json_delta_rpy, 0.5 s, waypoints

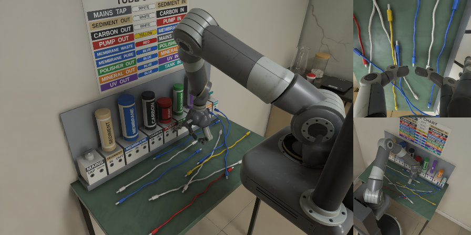R 554 -66 951, 0 0 -100, 100 6 0, 12, tips 0 -19 158, 30 125 157, 0 17 160, -30 125 157. Base. Camera -139 623 1715, 65 -53 -55, -63 -78 0

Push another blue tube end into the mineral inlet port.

{"arm": {"position": {"x": 1.5, "y": 6.6, "z": -18.0}, "rotation": {"roll": 0.0, "pitch": -0.1, "yaw": 0.2}, "thumb": {"thumb_x": 0.0, "thumb_y": 0.1, "thumb_z": 0.1}, "index": {"index_x": 0.0, "index_y": 0.3, "index_z": -0.3}, "middle": {"middle_x": 0.0, "middle_y": 0.3, "middle_z": 0.2}, "ring": {"ring_x": 0.0, "ring_y": 0.7, "ring_z": -0.1}}, "base": {"forward": 0.2, "left": 0.0, "turn_left": 0.0}}
